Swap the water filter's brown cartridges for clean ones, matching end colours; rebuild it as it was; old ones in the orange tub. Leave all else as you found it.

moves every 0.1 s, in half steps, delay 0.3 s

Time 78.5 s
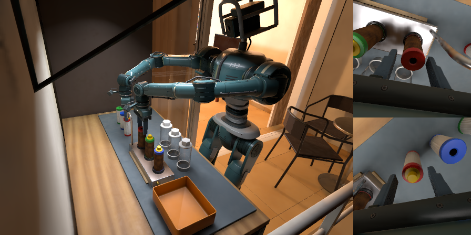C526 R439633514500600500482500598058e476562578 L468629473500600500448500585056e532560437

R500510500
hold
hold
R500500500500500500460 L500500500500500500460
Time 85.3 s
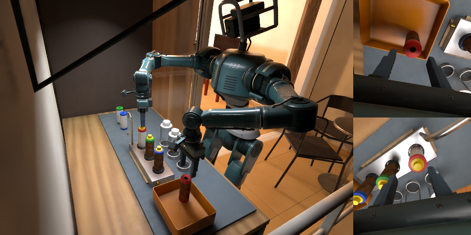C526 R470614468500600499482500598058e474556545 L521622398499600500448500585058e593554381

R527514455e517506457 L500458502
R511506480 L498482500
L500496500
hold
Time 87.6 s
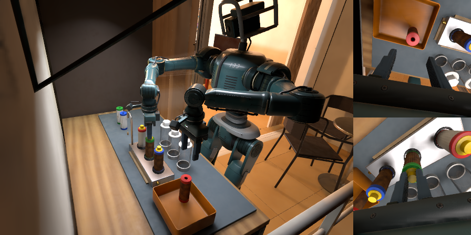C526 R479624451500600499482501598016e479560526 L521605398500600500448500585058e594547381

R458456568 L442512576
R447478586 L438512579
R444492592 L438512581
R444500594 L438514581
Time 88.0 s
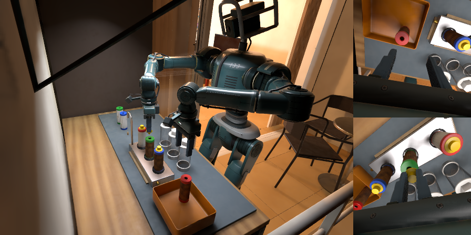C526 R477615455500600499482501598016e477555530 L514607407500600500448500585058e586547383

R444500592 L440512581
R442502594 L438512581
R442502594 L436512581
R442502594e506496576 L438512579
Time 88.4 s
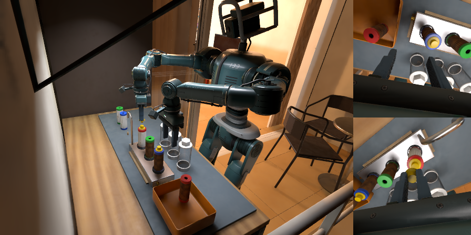C526 R466612474501600499482501598016e473554549 L501609424500600500448500585058e568547391

R444500592e509492569 L443512576
R442500593500500502500 L452512565
R442500594 L463508549
R444500594 L480504526
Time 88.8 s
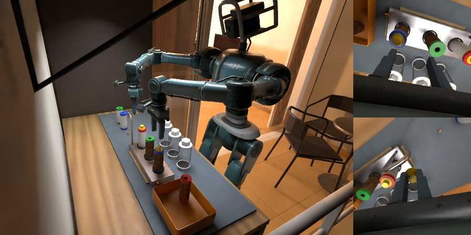C526 R453612494501600499482501598016e473554567 L488612441500600500448500585058e552549403

R444500592
R442500593
R444502592
R442502594
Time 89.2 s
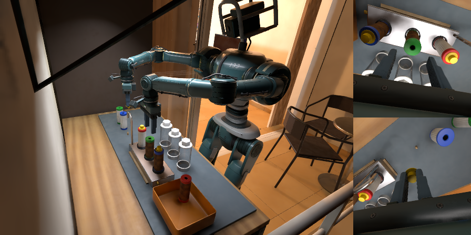C526 R441612514500600499482501598016e477554581 L480614452500600500448500585058e544551413

R444504592
R447518586
R455536574
R472550549
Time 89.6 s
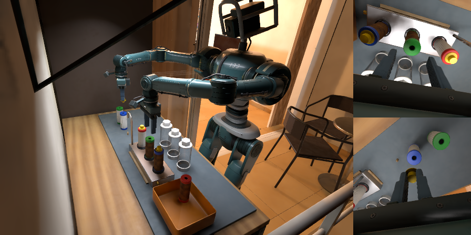C526 R429612533501600499482501598016e480555589 L480614452500600500448500585058e544551413

R485552523
R495534505
R500512500
hold
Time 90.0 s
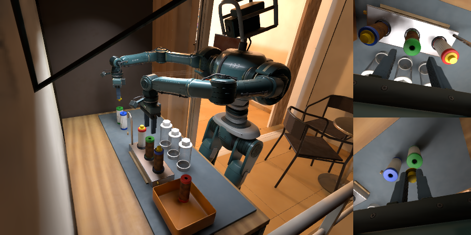C526 R420619549501600499482501598016e481558592 L480614452500600500448500585058e544551413

hold
R502516500e500498500 L502524500
R502534500 L504548499
R502538498 L504560497
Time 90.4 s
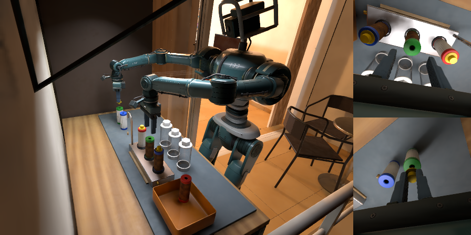C526 R419623550500600500482501598016e481559592 L480614451500600500448500585058e544551413

R500532500 L500556500
R500524500500500502500 L500544500
R500520500 L500528500
R500512500 L500514500
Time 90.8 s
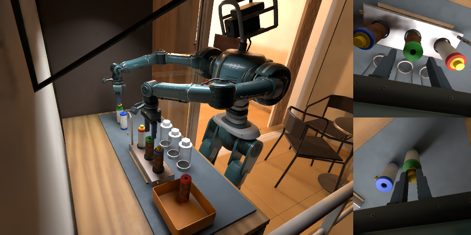C526 R420629550501600500482501598016e481560591 L480622451500600500448500585058e544555412

hold
hold
hold
R500504500500500500540
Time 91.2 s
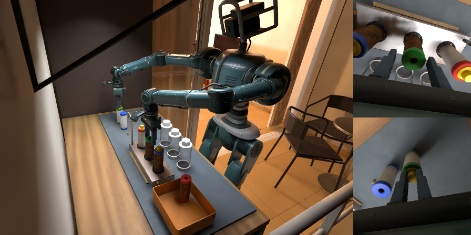C526 R420633550500600500482500598016e481562591 L481629451500600500448500585058e544559413

R500504500500500500540
R500502500500500500539
hold
hold
R500500500
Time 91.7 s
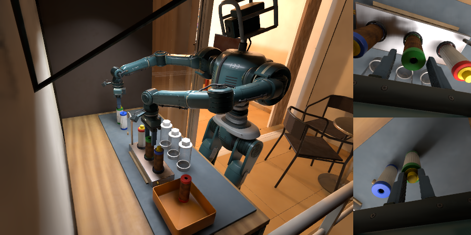C526 R420633550500600500482500598028e481562591 L480629451500600500448500585058e544559413

hold
hold
R500508500
R500520500
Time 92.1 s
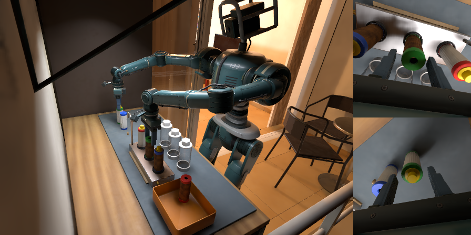C526 R420633550500600500482500598058e481562591 L480629451500600500448500585058e544559413

R500526500
R500522500
R500512500
R500506500
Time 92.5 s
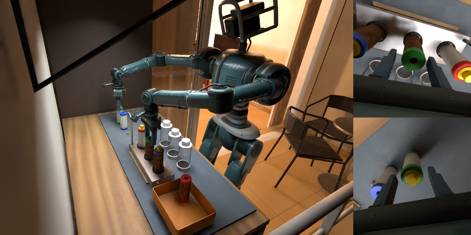C526 R420636550500600500482500598058e481563590 L480629451500600500448500585058e544559413

hold
hold
R500500500500500500460 L500500500500500500460
R500500500500500500460 L500500500500500500460
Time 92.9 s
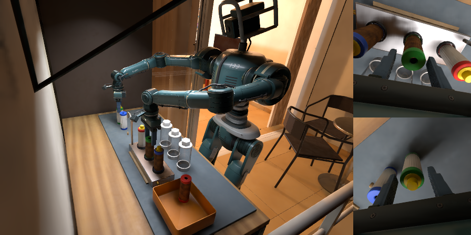C526 R420638549500600500482500598058e481564590 L480629451500600500448500585058e544559413

R500500500500500500460 L500500500500500500460
L500500500500500500460
L500500500498500500490
R500500500500500500460 L500500500498500500490
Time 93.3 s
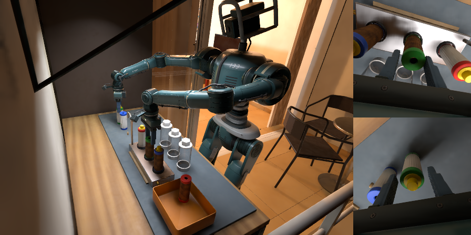C526 R420638549500600500482500598058e481564590 L480629451500600500448500585042e544559413

R500500500500500500460 L500500498500500500490
R500500500500500500490
R500500500500500500490
R500500500500500500490
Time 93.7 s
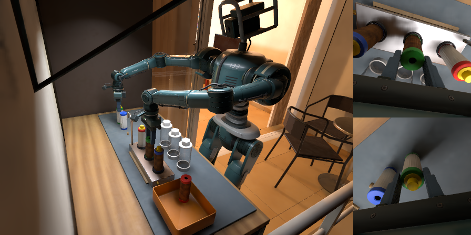C526 R420638549500600500482500598041e481564590 L480629451500600500448500585041e543559413

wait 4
R500468500 L500468500e500476498
R500436500 L500432500
R504410497 L500404498
R509400492 L503396491
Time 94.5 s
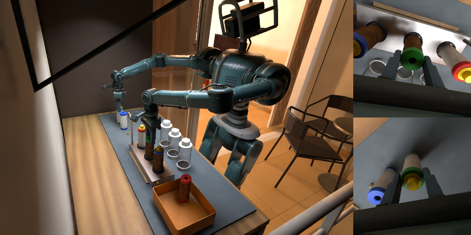C526 R420638550500600500482500598040e481564590 L481628451500600500448500585041e544559413

R516396485 L510396474
R527400477 L521404452
R539408463 L531424430
R547416454 L536446413
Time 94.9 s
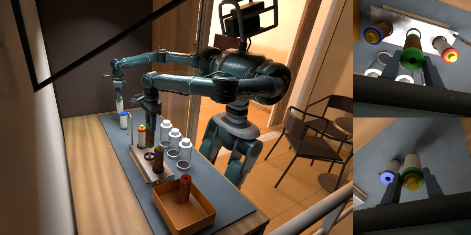C526 R421618549499600500482500598040e482558593 L481608450500600500448500585041e545549412

R553430443 L541468402
R558440434e493474485 L544480398
R563454427e490474477 L544492398
R564462423500500498500 L544500396
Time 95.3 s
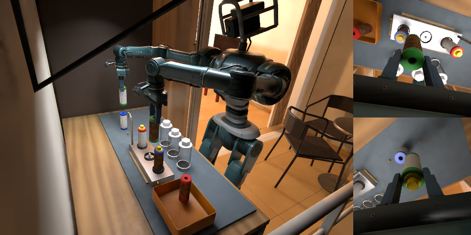C526 R429599540499600500482500598040e483552594 L488593434499600500448500585041e554541403

R566474420 L544508396e561506462
R563480417 L542516400e556504469
R563486413 L541530404
R559492411 L537546415
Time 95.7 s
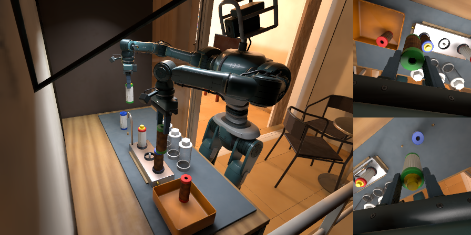C526 R443590525500600500482500598040e481547590 L497592412500600500448500585041e568542392

R556498408 L525556441
R554502408 L513554469
R550504407 L504532489
R547508405e490490416 L502510498
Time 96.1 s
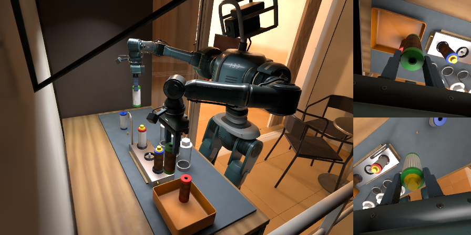C526 R458588503500600500482500598040e476544576 L506601391500600500448500585041e581546385

R545514405
R543518404
R539526404
R536534407
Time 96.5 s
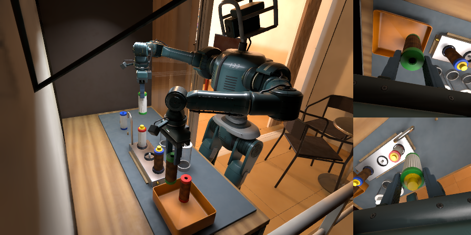C526 R467589486500600500482500598040e474543563 L506606390500600500448500585041e581548384

R532548412
R527560419500500500500
R519572432
R514582449
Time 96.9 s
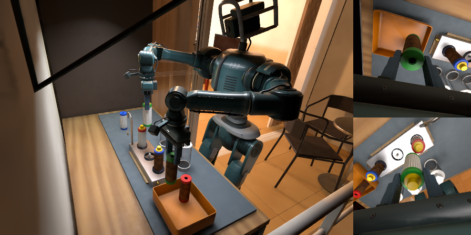C526 R475595466500600500482500598040e475544543 L506606390500600500448500585041e581548384

R507578470
R502562486
R499534496
hold
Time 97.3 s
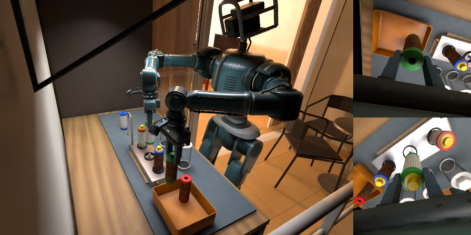C526 R479611452500600501482499598040e478552528 L506606390500600500448500585041e581548384

hold
hold
R500520500 L500534500
R500538500 L500572498
R500546500 L500600500
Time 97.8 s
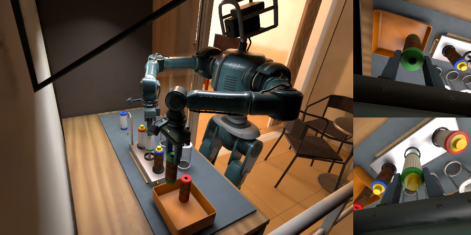C526 R479617451500600500482500598040e479556526 L506606390500600500448500585041e581548384

R500538500 L500604500
R500534500 L502592502
R500526500 L500570500500502500500
R500516500 L500550500
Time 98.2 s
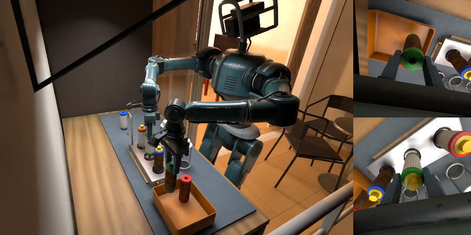C526 R479625451500600500482500598040e479561526 L506622390500600500448500585041e580556385

L500534500
L500516500
L500504500
hold
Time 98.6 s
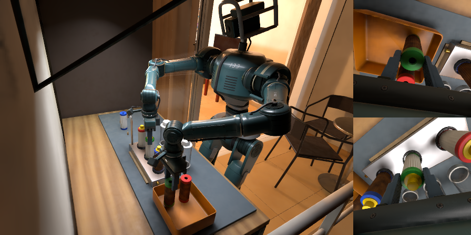C526 R479629451500600500482500598040e480562525 L506635390500600500448500586041e579561385

hold
R498502500500500500518 L500502500500500500517
hold
R500502500
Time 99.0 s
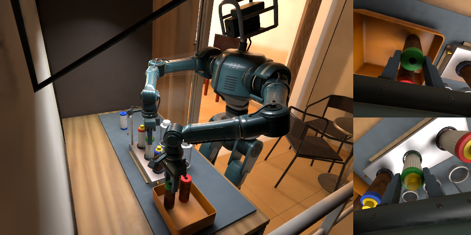C526 R479629451500600500482500598040e480562525 L506637390500600500448500586041e578562385

hold
hold
hold
R500486500 L500484500
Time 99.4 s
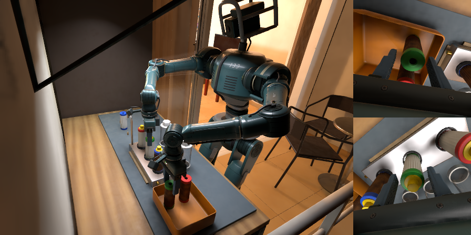C526 R479630451500600500482500598058e480563525 L506637390500600500448500586058e579562385

R500460500 L500456500e506474497
R501434496 L500428498
R506422489 L501410496
R520430470500500498478 L506404489
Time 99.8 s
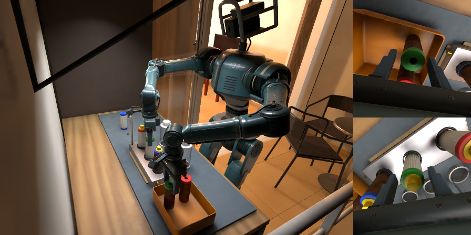C526 R479629451500600500482500598058e480562526 L506636390500600500448500586058e579561385

R531444444 L511398480
R543470428 L522416464
R547492426 L535448442
R540510433 L540474433
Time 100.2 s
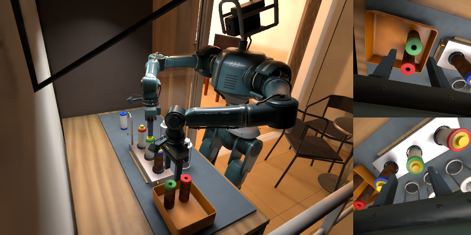C526 R481614448500600500482500598058e480554524 L507618389500600499448500586058e581553384

R528522451 L537490439
R516522473 L526498459
R506512489 L511500482
hold
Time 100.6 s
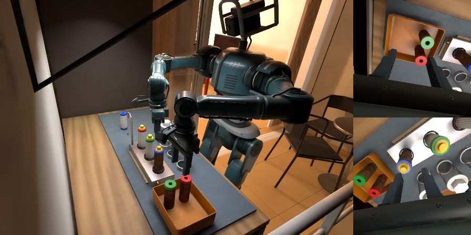C526 R490611433501600500482500598036e489553509 L513605378500600500448500586058e589549382

hold
hold
R498526500
R496550499
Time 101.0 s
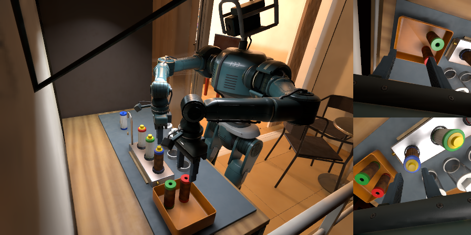C526 R492614430500600500482500598036e493555505 L517605373500600500449500586058e592549381

R496552499
R500534498
R502518500
R500506500
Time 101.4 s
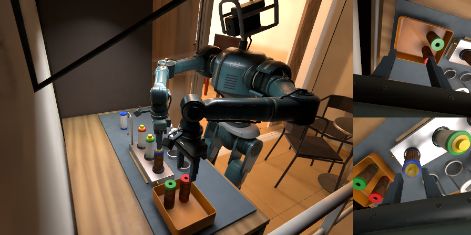C526 R491620429500600500482500598036e493558505 L517605373500600500448500586058e592549381

hold
R500500500500500502464
hold
R500498500500500500500
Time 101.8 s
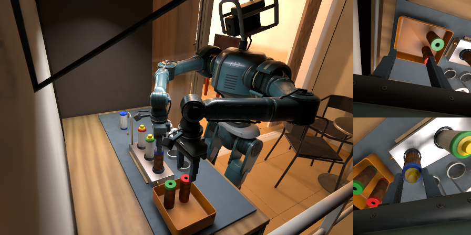C526 R491624429500600500482500598036e493560504 L517605373500600500448500586058e591549381

hold
hold
hold
hold
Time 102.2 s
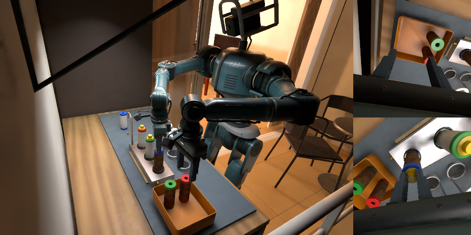C526 R491624429500600500482500598017e493560504 L517605373500600500448500586058e591549381

hold
R498470502 L486504529
R495440509 L473510561
R476436538 L463512585
R457452570 L459514596
R446470590 L456514602
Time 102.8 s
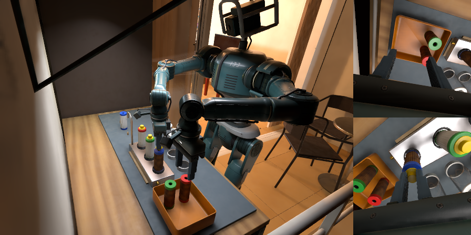C526 R491619429500600500482500598016e493559505 L515606377500600500449500586058e591549382

R445484596 L456514602
R445488596 L456516602e437498526
R443492596 L456516602
R443496596 L458514600
